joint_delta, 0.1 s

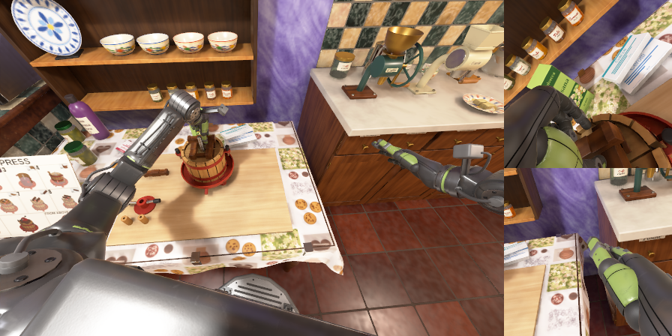R joints 67 83 -76 120 -99 30 -121, 460 -241 285, 7 67 -74, 99 -10 1, 28, tips 55 104 74, 26 141 100, 5 154 102, -18 145 97, -40 123 85. L joints 44 38 -31 92 28 -88 39, 580 312 203, -4 2 -100, -96 -29 3, 21, tips 15 -23 124, 15 -74 125, 6 -44 73, -10 -40 63, -22 -40 57. Torso joints 446. Base. Camera 97 16 674, 61 14 -78, 22 -98 0

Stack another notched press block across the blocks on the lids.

Ri500503496m500500500r500499501l500500500 L500500500500499501500497t500498500i500503500m500500501r500500502l500500503 B500500500
